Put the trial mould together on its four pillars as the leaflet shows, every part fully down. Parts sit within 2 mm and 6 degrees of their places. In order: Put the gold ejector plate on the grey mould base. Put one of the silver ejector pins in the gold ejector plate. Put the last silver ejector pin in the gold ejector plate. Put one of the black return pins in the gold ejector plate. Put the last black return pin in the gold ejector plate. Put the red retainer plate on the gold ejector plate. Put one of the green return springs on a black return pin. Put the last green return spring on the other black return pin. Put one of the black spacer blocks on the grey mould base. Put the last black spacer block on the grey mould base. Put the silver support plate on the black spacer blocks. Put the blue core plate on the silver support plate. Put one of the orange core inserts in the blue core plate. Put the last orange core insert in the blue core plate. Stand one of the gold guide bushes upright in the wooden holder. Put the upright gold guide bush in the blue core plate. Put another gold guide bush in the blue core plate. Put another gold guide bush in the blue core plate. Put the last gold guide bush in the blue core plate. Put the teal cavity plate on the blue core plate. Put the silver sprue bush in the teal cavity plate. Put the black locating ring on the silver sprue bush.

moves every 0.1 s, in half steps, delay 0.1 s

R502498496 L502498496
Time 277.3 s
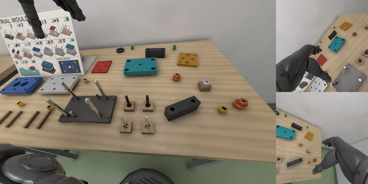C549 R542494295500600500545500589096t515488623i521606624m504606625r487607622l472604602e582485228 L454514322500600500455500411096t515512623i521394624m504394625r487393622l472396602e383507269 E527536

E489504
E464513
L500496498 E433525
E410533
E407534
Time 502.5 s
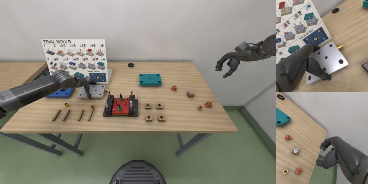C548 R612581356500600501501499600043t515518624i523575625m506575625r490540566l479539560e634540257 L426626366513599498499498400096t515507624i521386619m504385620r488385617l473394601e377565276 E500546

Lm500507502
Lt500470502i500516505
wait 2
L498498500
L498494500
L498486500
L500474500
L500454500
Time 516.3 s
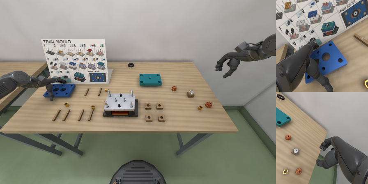C548 R612581356500600500501500600043t515518624i523575625m506575625r490540566l479539560e634540257 L371626366514599498499498400096t515532611i521375612m504375613r487375609l470379588e372563267 E500546

Lt500494504i500513508m500512508r500511508l501510508
Lt500495503i500501500m500502501r500507504l500511509
Lt500496502m500498497r500498498l500510507
Lt500495502m500495496l500509506
Lt500492504l500509505
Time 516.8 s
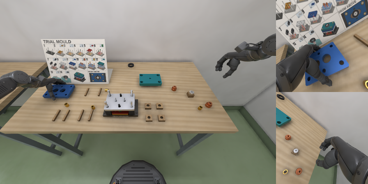C548 R612581356500600500501500600043t515518624i523575625m506575625r490540566l479539560e634540257 L371626366514599498499498400096t515521619i521385619m504387622r487388619l472393600e372563267 E500546

Lt500491504l500505503
Lt500489504
Lt500496501i500502501l500499499
Lt500487503i500508503m500503501r500502501l500495496
Lt501474504i500514505m500507502r500503501
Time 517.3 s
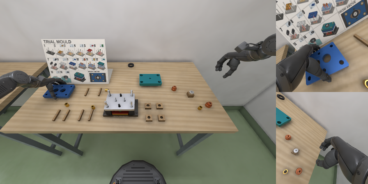C548 R612581357500600501501499600043t515518624i523575625m506575625r490540566l479539560e634540257 L371626366514599499498499400096t515512623i521382617m504383619r487383615l473396603e372563267 E500546

Lt501465503i500516505m500509502r500504502
Lr500503501
Li499516505r500503501l498498499
Lt500470502r500504501
Lm500507501r500503501l499499499
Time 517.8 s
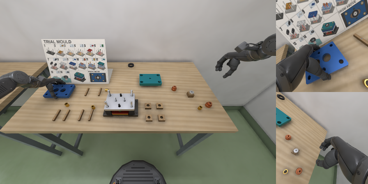C548 R612580357500600501501499600043t515518624i523575625m506575625r490540566l479539560e634540257 L371626366514599498499499400096t516506624i521386619m504386619r487385616l473393601e372563267 E500546

Ll500501500
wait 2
L502498502
L502494502
L502486502t499470502m500507502l500497499
L502472502
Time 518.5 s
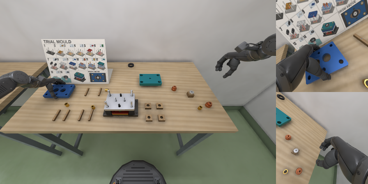C548 R612580356500600501501499600043t515518624i523575625m506575625r490540566l479539560e634540257 L371626366514599498499498400096t515506624i521386619m504386619r487385616l472393600e372563267 E500546

L504450500
L512430495
L541426484
L573436473
L597450466
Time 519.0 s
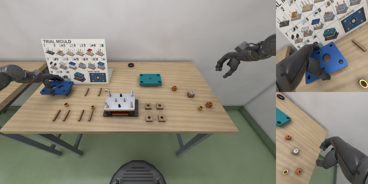C548 R612580356500600500501500600043t515518624i523575625m506575625r490540566l479539560e634540256 L374616365514599498499498400096t514506624i521386618m504385619r487385616l472391599e370559264 E500546

L606462463
L610464463t501471502
L610466461500500500500
L610464461e500486502
L610464459
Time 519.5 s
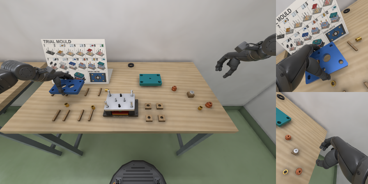C548 R612581356500600500501500600043t515518624i523575625m506575625r490540566l479539560e634540257 L399607357514599498499498400096t514506624i521386618m504385620r487385616l472391599e368556259 E500546

L610464459
L612464459500500500500
L610464461
L608466461
L608466461e524490549
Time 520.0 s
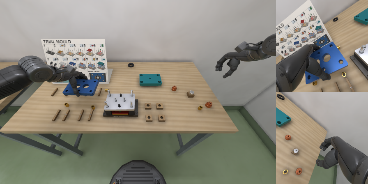C548 R612581356500600500501500600043t515518624i523575625m506575625r490540566l479539560e634540257 L427600349514599498499498400096t514506624i521386618m504385620r487385616l472391599e369555264 E500546

L610466461e533486559
L608464461t502472502e539486564
L610466461500500500500e549484572
L608466461
L606468461
